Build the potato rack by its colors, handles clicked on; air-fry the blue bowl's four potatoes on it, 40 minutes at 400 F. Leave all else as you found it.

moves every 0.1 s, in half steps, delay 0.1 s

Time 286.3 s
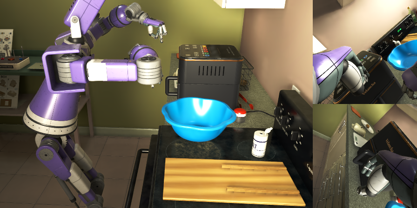C525 R500635610519598498554491584037t515521624i524572625m507573625r490540566e495587516 L507585637534593485415537537000t521456580i517452625m506456574r490460566e418577699

hold
hold
hold
hold
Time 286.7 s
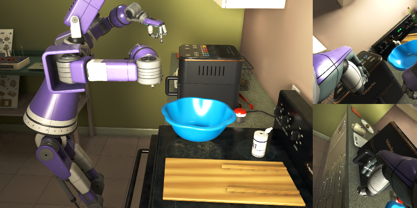C525 R500635610519598498554491584037t515521624i524572625m507573625r490540566e495587516 L507585637534593485415537537000t521456580i517452625m506456574r490460566e418577699

hold
hold
hold
hold
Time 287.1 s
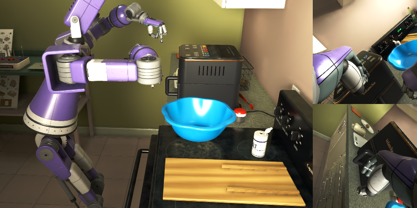C525 R500635610519598498554491584037t515521624i524572625m507573625r490540566e495587516 L507585637534593485415537537000t521456580i517452625m506456574r490460566e418577699

hold
hold
hold
hold
